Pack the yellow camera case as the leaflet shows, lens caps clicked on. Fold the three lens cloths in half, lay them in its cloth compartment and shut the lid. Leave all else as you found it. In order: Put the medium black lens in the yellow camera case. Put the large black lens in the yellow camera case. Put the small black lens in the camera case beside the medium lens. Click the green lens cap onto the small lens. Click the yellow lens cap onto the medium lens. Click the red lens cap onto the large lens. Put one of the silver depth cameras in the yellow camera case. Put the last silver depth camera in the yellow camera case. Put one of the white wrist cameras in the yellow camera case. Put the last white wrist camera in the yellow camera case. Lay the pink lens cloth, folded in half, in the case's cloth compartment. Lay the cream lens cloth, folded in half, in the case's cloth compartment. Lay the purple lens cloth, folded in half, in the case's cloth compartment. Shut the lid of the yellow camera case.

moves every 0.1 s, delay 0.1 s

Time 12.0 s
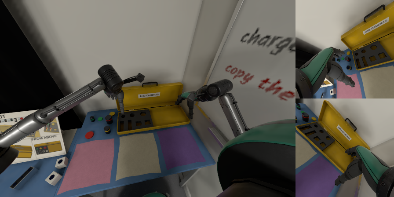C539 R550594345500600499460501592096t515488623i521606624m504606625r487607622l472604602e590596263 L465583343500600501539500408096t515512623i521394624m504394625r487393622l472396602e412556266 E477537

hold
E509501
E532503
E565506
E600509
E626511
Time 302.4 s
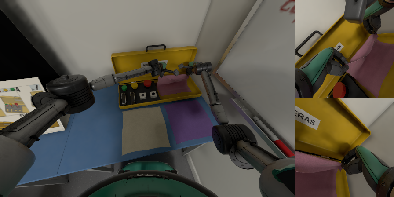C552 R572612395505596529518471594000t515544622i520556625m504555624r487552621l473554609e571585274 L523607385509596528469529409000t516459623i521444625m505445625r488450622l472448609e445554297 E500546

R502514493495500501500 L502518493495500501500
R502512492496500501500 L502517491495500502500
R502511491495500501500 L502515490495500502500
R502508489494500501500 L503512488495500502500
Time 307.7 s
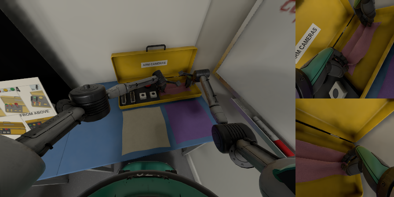C552 R574632383500600500522500598014t515535623i521563625m504565625r487564622l471565610e571585275 L525631372500600500468500405013t515465623i521438625m504436625r487437622l471435610e457560294 E500546

Ri500508500r500507499l501508499 Li500492500r500492499l502493499
Rt500496500i500502500l501505499 Lt500504500i500498500l500497499
Rt500499500
hold
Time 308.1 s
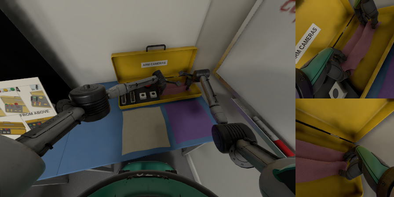C552 R574632383500600500522500598041t515519624i521575625m504574625r487575621l472576609e571585275 L525631372500600500468500405040t515481624i521426625m504426625r487425622l473424609e457560294 E500546

hold
R500496500 L500497499
R500491499 L500491499
R500486498 L500486499
R499486498 L500485498
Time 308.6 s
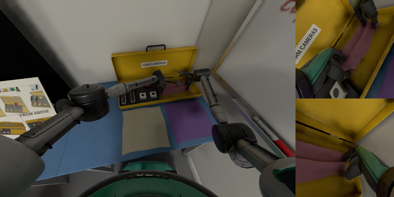C552 R574630383500600500522500598041t515519624i521575626m504574625r487575621l472577609e572585275 L525629372500600500468500405040t515481624i521426625m504426625r487425622l472423609e455559294 E500546

R498483495501500500500 L499483496501500500500
R497477489504499499500 L500479493504500499500
R497473484506498499500 L499474489506500498500e475493505
R497472483507497499500 L499473487507500498500e475492504
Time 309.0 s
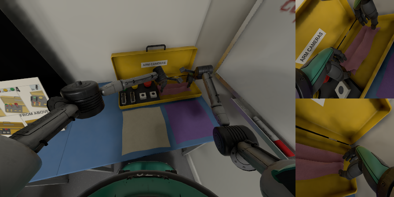C552 R573623381501600503521497598041t515519624i521575626m504574625r487575621l472577609e573587272 L525622370501600502468503405040t515481624i521426625m504426625r487425622l472423609e451558295 E500546

R497478487505498499500 L499479490505500498500
R498489493502499499500 L500490495
hold
hold
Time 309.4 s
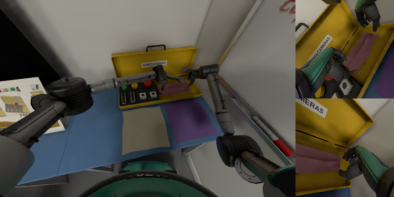C552 R572614376502599510518489598041t515519624i521575626m504574625r487575621l472577609e575590266 L525614367503599510469510406040t515481624i521426625m504426625r487425622l472423609e443556297 E500546

hold
L500499500 B496500500
B483500500
B469500501
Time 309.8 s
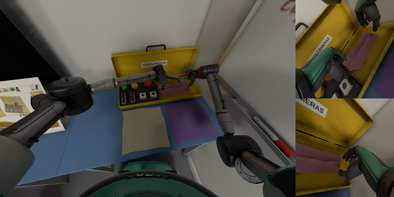C552 R572614376502599510518490598041t515519624i521575626m504574625r487575621l472577609e575590266 L525614367503600509468510406040t515481624i521426625m504426625r487425622l472423609e443555296 E500546

B462500501
B466500500
B479500500
hold
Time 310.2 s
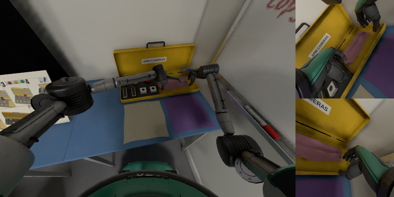C551 R572613377502599511518489598041t515519624i521575626m504574625r487575621l472577609e575590268 L525613368503599510468511406040t515481624i521426625m504426625r487425622l472423609e443556299 E500546

hold
hold
hold
hold
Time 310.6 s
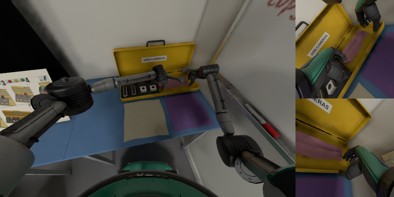C552 R572615376502600509518490598041t515519624i521575626m504574625r487575621l472577609e575590265 L525615366503600509468509406040t515481624i521426625m504426625r487425622l472423609e443555295 E500546

L500498497501500500500
L500501501
hold
hold
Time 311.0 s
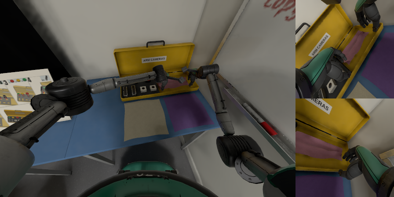C552 R572614376502599510518490598041t515519624i521575626m504574625r487575621l472577609e575590267 L525614367503599510468511406040t515481624i521426625m504426625r487425622l472423609e443556297 E500546

hold
R489498482499499500500 L488498482499500500500
R479498466498497500500 L476498466498499501500
R473498458498496500500 L469498459
